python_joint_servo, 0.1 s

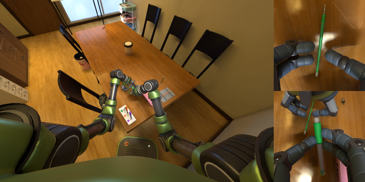R joints -25 9 115 39 -98 70, 526 65 100, 57 29 -77, 66 -73 21, 5, tips 0 -12 145, 12 10 147, -12 10 146. L joints -3 17 94 35 -90 125, 592 136 9, 0 0 -100, 43 -90 0, 15, tips 0 17 130, 12 -15 130, -12 -15 130. Torso joints 519. Base. Camera 103 7 741, 54 5 -84, 9 -100 0
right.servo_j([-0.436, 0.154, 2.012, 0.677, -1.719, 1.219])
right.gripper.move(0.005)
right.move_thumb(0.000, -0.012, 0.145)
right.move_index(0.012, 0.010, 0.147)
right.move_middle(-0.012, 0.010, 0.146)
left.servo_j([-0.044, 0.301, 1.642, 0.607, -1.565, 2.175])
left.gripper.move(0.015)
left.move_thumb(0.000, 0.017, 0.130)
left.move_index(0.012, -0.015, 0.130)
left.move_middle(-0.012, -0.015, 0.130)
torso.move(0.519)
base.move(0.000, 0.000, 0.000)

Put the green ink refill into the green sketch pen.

right.gripper.move(0.000)
right.move_thumb(0.000, 0.004, 0.138)
right.move_index(0.012, -0.005, 0.140)
right.move_middle(-0.012, -0.001, 0.142)
left.servo_j([-0.043, 0.299, 1.620, 0.609, -1.552, 2.158])
left.gripper.move(0.016)
left.move_index(0.012, -0.016, 0.130)
left.move_middle(-0.012, -0.016, 0.130)
